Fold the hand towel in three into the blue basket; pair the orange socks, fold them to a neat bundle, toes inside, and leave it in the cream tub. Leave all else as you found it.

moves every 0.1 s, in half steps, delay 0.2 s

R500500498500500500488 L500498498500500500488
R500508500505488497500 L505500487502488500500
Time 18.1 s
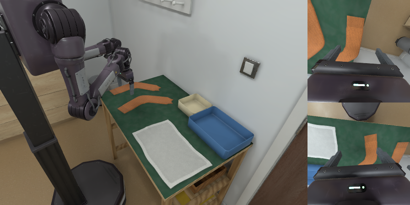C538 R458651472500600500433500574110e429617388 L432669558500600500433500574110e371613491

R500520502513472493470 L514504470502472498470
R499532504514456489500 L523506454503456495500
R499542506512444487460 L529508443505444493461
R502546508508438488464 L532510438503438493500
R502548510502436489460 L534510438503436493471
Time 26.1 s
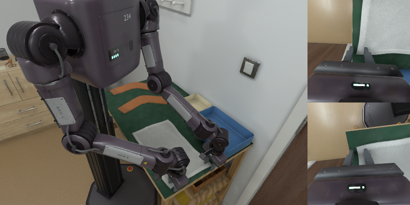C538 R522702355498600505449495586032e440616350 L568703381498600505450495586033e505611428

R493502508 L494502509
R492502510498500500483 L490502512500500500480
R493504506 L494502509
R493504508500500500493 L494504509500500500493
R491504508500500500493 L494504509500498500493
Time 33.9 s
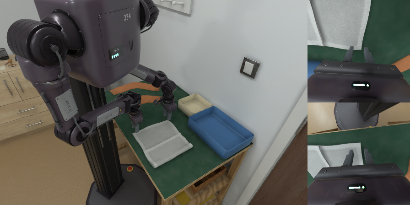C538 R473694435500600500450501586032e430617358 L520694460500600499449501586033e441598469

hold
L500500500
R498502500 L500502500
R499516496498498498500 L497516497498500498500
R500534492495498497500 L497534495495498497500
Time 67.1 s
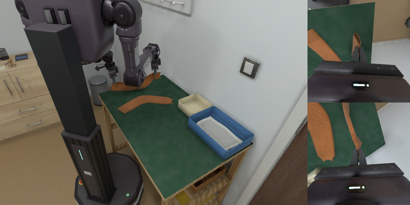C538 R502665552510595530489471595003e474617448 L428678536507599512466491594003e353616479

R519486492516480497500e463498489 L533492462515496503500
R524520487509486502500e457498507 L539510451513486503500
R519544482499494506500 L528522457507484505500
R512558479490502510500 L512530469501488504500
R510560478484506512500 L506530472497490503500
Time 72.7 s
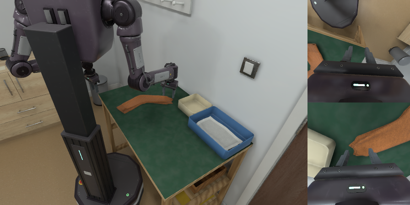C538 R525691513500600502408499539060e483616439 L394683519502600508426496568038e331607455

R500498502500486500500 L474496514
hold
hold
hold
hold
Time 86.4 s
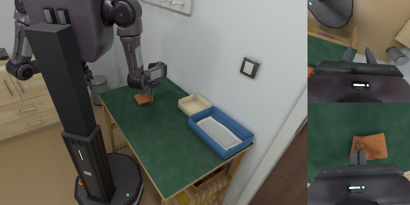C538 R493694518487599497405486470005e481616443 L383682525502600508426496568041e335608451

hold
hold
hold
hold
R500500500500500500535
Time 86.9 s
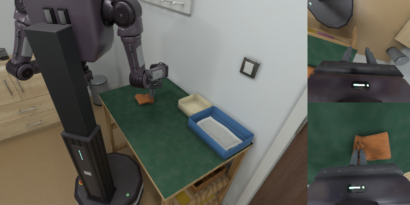C538 R495696519486599496405486472005e482616444 L383682525502600508426496568041e335608451

R502498500
R502498500
hold
R502498500
R504498499
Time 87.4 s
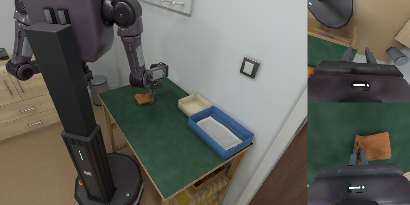C538 R495696519486599496405486472009e483616444 L383682525502600508426496568041e335608451

R513494501
R526490505
R532482507
R528474506500500498516
R509468502502500491500
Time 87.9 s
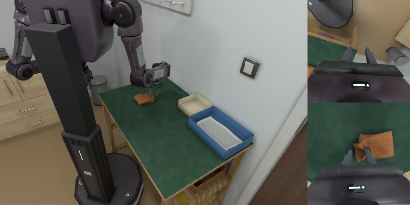C538 R498695520486599497405486472040e483616446 L383682525502600508426496568041e335608451

R491468496505500485528
R479474490506500482500
R478480490505500485500
R485490495502500491500
hold
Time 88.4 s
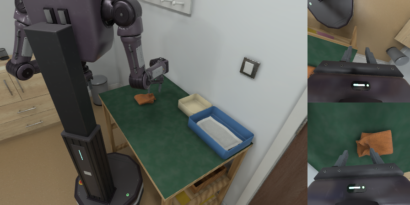C538 R499687520497600500404497472068e482616442 L383682525502600508426496568041e335608451

hold
hold
R496520499
R492540502
R499548504
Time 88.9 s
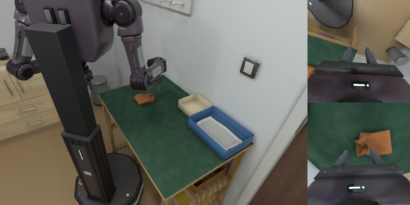C538 R498687520500600501404500472068e483616439 L383682525502600508426496568041e335608451

R510546508
R520530508
R528512508
R532502507
R532496507
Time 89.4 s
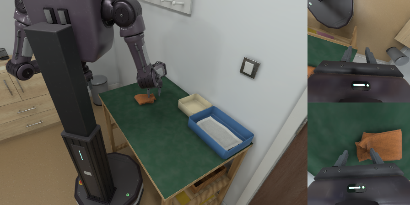C538 R500698522499600500404500472068e491614441 L383682525502600508426496568041e335608451

R528482506
R519466502
R488456492
R459454480
R452464477
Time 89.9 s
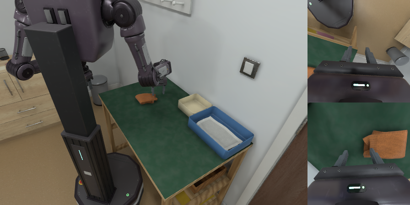C538 R507693524499600501404500472068e493614444 L383682525502600508426496568041e335608451

R461476482
R479488490
hold
R500500498
hold
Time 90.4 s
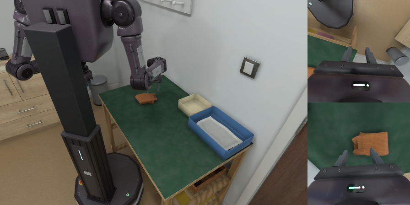C538 R498686520500600501404500472068e484616439 L383682525502600508426496568041e335608451

hold
hold
hold
hold
R496522499498500509500
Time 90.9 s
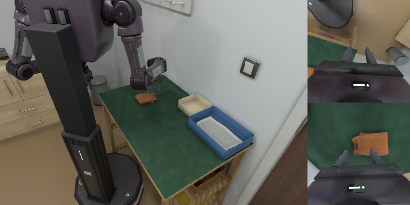C538 R498686520500600500404500472068e484616439 L383682525502600508426496568041e335608451

R493544497496500517500
R493550497494500520500
R495546497494500520500
R497540497495500515500
R500532498496500511490
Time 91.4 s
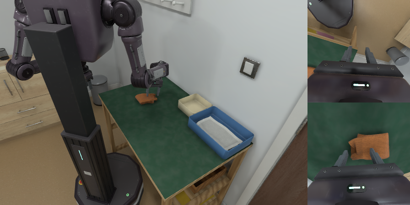C538 R497696520487599496405487472068e484616444 L383682525502600508426496568041e335608451

R500518498499500506500
R495504497500500502479
R491506496
R489504496500500500482
R487502495
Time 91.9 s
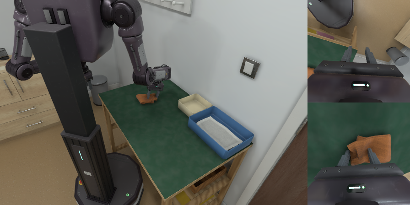C538 R496701519480598494406479472048e486615449 L383682525502600508426496568041e335608451

R491500494502500500490
R489502494
R491502496500502500490
R489504494500502500490
R491504494500500498490
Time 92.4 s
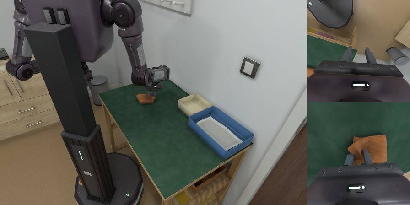C538 R493701519479598495406479472022e485615448 L383682525502600508426496568041e335608451

R491504494500500498491
R494506493500500498494
R494506493500500500494
R494506493500500500494
R492506491
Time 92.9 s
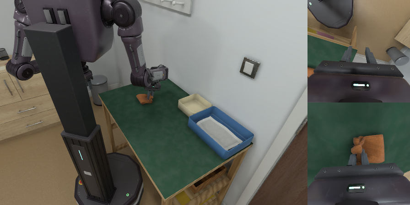C538 R491701518480598495406479472012e484616447 L383682525502600508426496568041e335608451

R494506491500500498495
R494506493498500500495
R496502493498500500495
R494486491
R492468491
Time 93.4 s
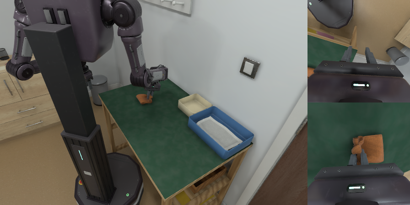C538 R490701518479598495406479472010e483616446 L383682525502600508426496568041e335608451

R492456493
R495456495
R497474497
hold
R502498500
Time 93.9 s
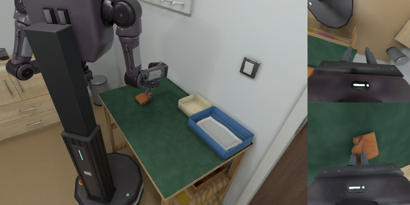C538 R489692517480598495406479472010e477616446 L383682525502600508426496568041e335608451

hold
hold
R497478497505500495500e481502486
R493456497510500488500e461502470
R489432496517498482500e455500452
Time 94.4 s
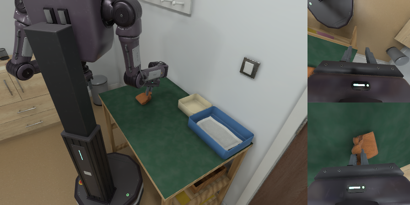C538 R489691517480598495406480472010e476616447 L383682525502600508426496568041e335608451

R489412494520496477500e469496441
R491404494521496475500e491494439
R489408496521496475500e510494441
R491428496516496480500e519494455
R493450497512498487500
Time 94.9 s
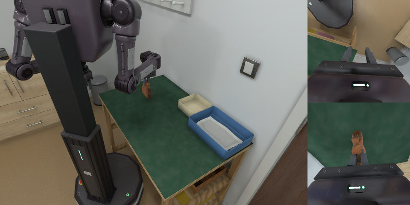C538 R487672516497600510405501468010e467616434 L383682525503600508426497568041e335608451

R498474500
R500492500502500498500
hold
hold
hold
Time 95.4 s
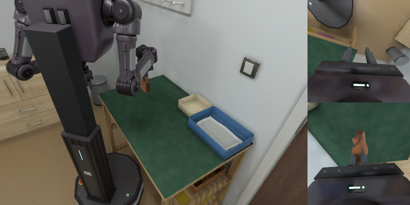C538 R485660516508598518407514467010e469615427 L383682525502600508426496568041e335608451

R501500496
B501500496
B503500483
B507500465
B510500450
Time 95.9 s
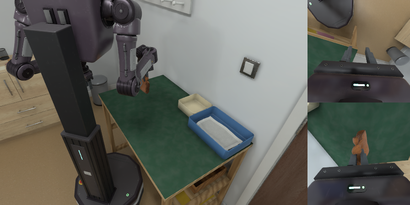C538 R486660515508598518406514468010e470615426 L384682526503600508427496568041e335608451

B512500441
B513500438
B512499440
B510499449
B507500464
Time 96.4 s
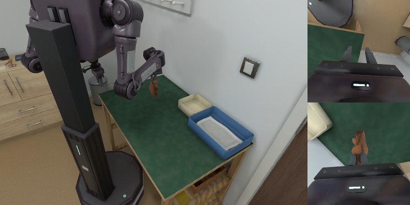C538 R502661505512598516402514487010e468615421 L404682536504600507443497582041e341608471

B504500482
hold
hold
hold
hold
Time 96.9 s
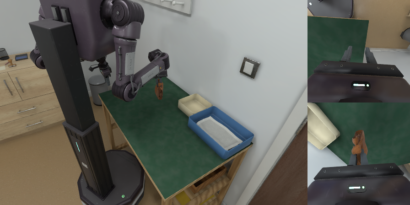C538 R508660499513598515401514496010e467615418 L414682538505600507450496587041e345608482

hold
R503500497
R519496494503496493500
R538494488503490485500
R565494480501484484500
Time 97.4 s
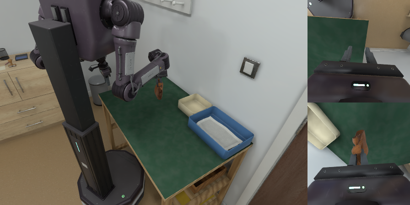C538 R509661499514598515401514496010e467615418 L414682539505600507450496587041e346608482

R585494478497478488500e534498497
R596492480494476491500e498508529
R596490480492476491500e485514552
R597488477491474494500e482516578
R597488475489474496500e488512597
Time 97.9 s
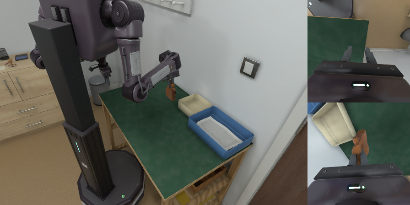C538 R528659494521596517405525479010e478614415 L414681538505600507450496587041e345608482

R593490476487474499500e507504599
R587490477488476501500e526498582
R568492481490482502500e532494553
R546492486492486502500e528494525
R523494491
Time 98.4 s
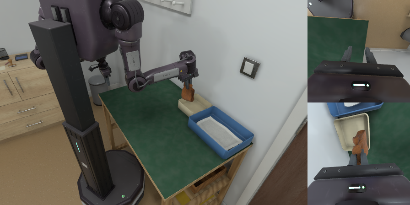C538 R555657489518598513414521453010e477617440 L414682539505600507450496587041e346608482

R505496495
hold
hold
R498498500500498500500
hold
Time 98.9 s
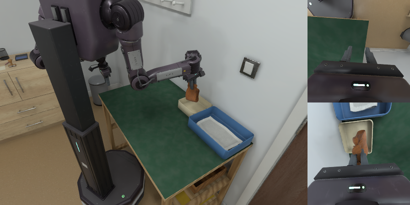C538 R560657487517598511416520449010e480616443 L414682538505600507450496587041e345608482

hold
hold
hold
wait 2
R497520497
R495544495498500502500
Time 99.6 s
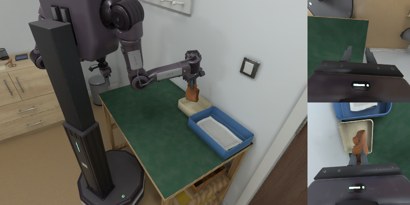C538 R560657487516598511416520449010e480616444 L414682538505600507450496587041e345608482

R493562495497500505500
R496568499497500505500
R509566506499498504500
R526558515
R535548521500500500500
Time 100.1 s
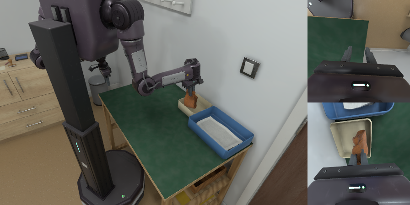C538 R559671487513599508415515449010e487616431 L414682538505600507450496587041e345608482

R536540523
R531538520
R526540515502498498500
R521542514
R519542512502500498500
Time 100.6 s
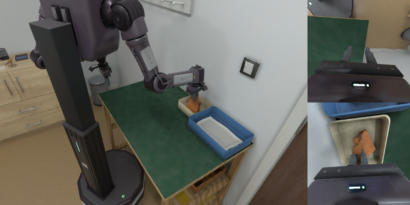C538 R568685493512599508415515449010e501611429 L414682539505600507450496587041e345608482

R517538511
R514532509502500498500
R507518505
hold
hold
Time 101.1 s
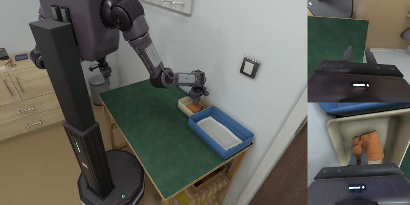C538 R574696496514599509415517449010e508608433 L414682538505600507450496587041e345608482

hold
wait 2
R498498498500498500523
R498496498
hold
R498496498
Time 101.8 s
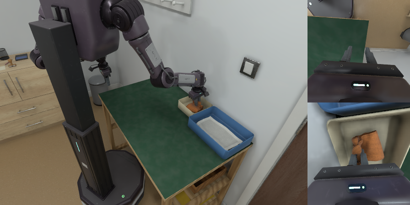C538 R574696496514599509416517449010e508608433 L414682538505600507450496587041e345608482

hold
R500494498
R500482498
R498466500
R496446501
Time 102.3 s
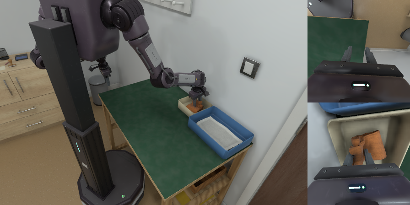C538 R574695496514599509416517449032e508608433 L414682538505600507450496587041e345608482

R493432497500502500503
R474434485
R451446472500500500507
R434466459e431524472
R420484452500500500505
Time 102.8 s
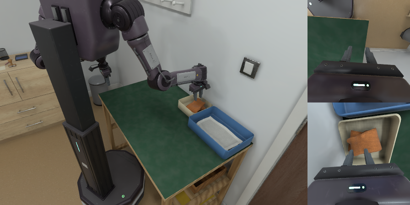C538 R573683495514599509416517449033e504610430 L414682538505600507450496587041e345608482

R415494449
R417496448498500500504
R418496450
R425494455500500502500
R441496463
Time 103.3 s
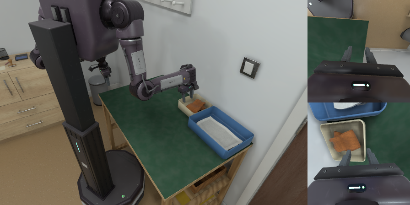C538 R553676483515598509416518449048e484615418 L414682538505600507450496587041e345608482

R460498476
R479500488
hold
hold
hold
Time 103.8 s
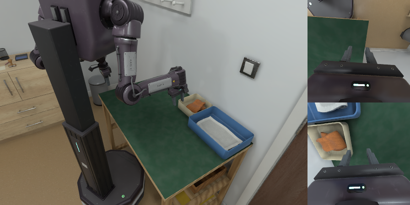C538 R537675473514599509416517449048e472613409 L414682538505600507450496587041e346608482

hold
hold
hold
hold
hold
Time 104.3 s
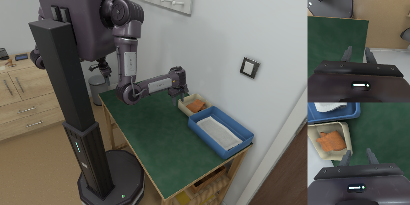C538 R537675474514599509416517449048e472613409 L414682538505600507450496587041e346608482

hold
hold
hold
hold
hold
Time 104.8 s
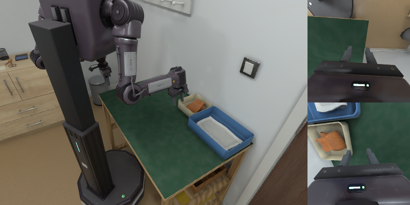C538 R537675474514599509416517449048e472613409 L414682538505600507450496587041e346608482

hold
hold
hold
hold
hold
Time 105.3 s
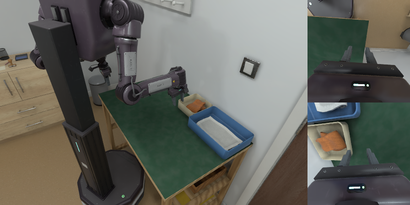C538 R537675474514599509416517449048e472613409 L414682538505600507450496587041e346608482

done
